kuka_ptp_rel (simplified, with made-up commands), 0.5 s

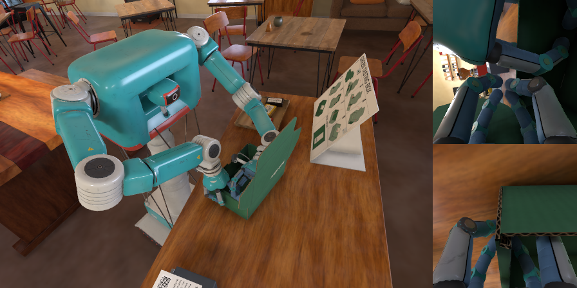R joints 79 40 -87 107 67 -74 45, 443 -119 29, 21 -1 -98, 73 67 15, 16, tips 0 -15 121, 16 0 120, 0 14 121, -14 0 120. L joints 54 9 -42 60 106 -53 -28, 508 -119 92, -5 -95 -31, -68 26 -68, 9, tips 0 10 121, 13 0 123, 0 -13 123, -9 0 121. Torso joints 407. Base. Camera 768 -484 719, -49 56 -67, 79 60 -8

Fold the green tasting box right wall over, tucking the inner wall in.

R: PTP_REL {A1 -0.15, A2 0.01, A3 -0.08, A4 -0.08, A5 -0.14, A6 0.13, A7 -0.06}
R: GRIP(1.5)
R: SET_ring({ring_x -0.5, ring_y 1.0, ring_z 0.2})
L: PTP_REL {A1 -0.32, A2 0.25, A3 0.13, A4 0.11, A5 0.06, A6 -0.21, A7 -0.30}
L: GRIP(33.5)
L: SET_thumb({thumb_x 0.0, thumb_y 3.6, thumb_z 0.6})
L: SET_ring({ring_x -6.7, ring_y 0.0, ring_z -0.6})
